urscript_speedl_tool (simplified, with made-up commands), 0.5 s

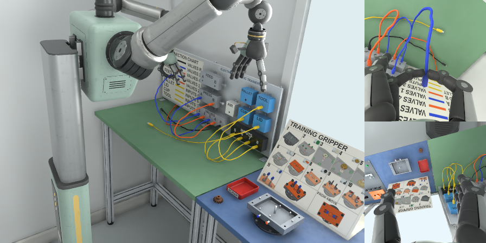R 263 370 1166, 0 100 0, -48 0 88, 126, tips 0 -75 145, 23 74 147, 0 74 147, -23 74 147. L -39 567 1749, 6 100 6, -84 2 54, 3, tips 0 12 128, 23 -76 145, 0 -8 131, -23 -87 141. Base. Camera 1707, 3 42 91, 100 -6 0

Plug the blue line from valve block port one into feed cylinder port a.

right: speedl(in_tool([-0.001, -0.001, 0.000, 0.00, 0.00, 0.00]), a=5)
right: rq_move(0)
right: set_thumb([0.000, 0.000, 0.000])
right: set_index([0.000, 0.000, 0.000])
right: set_middle([0.000, 0.000, 0.000])
right: set_ring([0.000, 0.000, 0.000])
left: speedl(in_tool([-0.064, -0.187, -0.012, 0.02, 0.01, 0.50]), a=5)
left: rq_move(255)
left: set_thumb([0.000, 0.000, 0.000])
left: set_index([0.000, -0.002, 0.000])
left: set_middle([0.000, 0.000, 0.000])
left: set_ring([0.000, 0.012, 0.005])
set_base([0.000, 0.000, 0.000])
